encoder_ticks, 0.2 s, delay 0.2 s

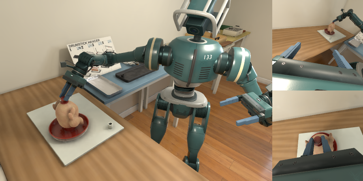R joints -33 67 51 115 -124 72 29, 418 -561 213, 65 -27 -71, -38 -92 1, 26. L joints 11 39 14 134 -82 78 -25, 370 164 274, 35 -88 -33, -93 -37 -1, 110. Torso joints 435. Base. Camera 998 -54 693, -82 -22 -52, -28 96 4
1677,2809,2623,3359,643,2873,2373,26,2169,2487,2203,3575,1116,2933,1758,110,435,0,0,2048

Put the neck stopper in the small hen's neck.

1677,2810,2623,3358,642,2873,2373,66,2169,2487,2203,3575,1116,2934,1758,110,435,0,0,2048
